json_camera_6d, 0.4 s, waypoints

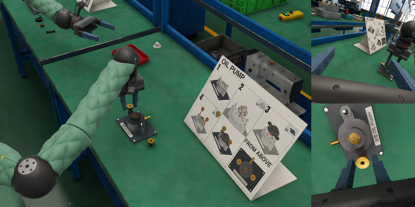R -100 7 1398, 1 78 63, -91 27 -32, 34. L -217 -300 1538, 87 35 -34, -48 52 -71, 110. Camera 966, -1 -78 -63
{"right": {"position": [-0.100, 0.007, 1.398], "rotation": [0.417, 0.570, -0.708, -0.909, 0.272, -0.316], "gripper": 0.034}, "left": {"position": [-0.217, -0.300, 1.538], "rotation": [0.076, -0.779, -0.623, -0.481, 0.519, -0.707], "gripper": 0.110}}

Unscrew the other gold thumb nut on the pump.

{"right": {"position": [-0.099, 0.007, 1.398], "rotation": [0.012, 0.630, -0.777, -1.000, 0.018, -0.001], "gripper": 0.034}, "left": {"position": [-0.217, -0.300, 1.538], "rotation": [0.075, -0.779, -0.622, -0.481, 0.519, -0.707], "gripper": 0.110}}
